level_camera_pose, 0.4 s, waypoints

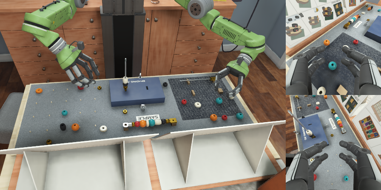R -162 573 641, 64 76 -12, -19 0 -98, 30, tips 18 -23 147, 18 23 147, -18 23 147, -18 -23 147. L 390 664 704, -55 57 -62, -75 0 66, 41, tips 18 29 146, 18 -29 147, -18 -29 146, -18 29 146. Base. Camera 757, 4 71 70, 100 -6 0
R460643410564576488481500402030t500500500i500500500m500500500r500500500 L598666426445557438425500566041t500500500i500500500m500500500r500500500 B500500500

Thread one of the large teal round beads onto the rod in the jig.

Rt500499500 L599672426447558438424500565042t500501500
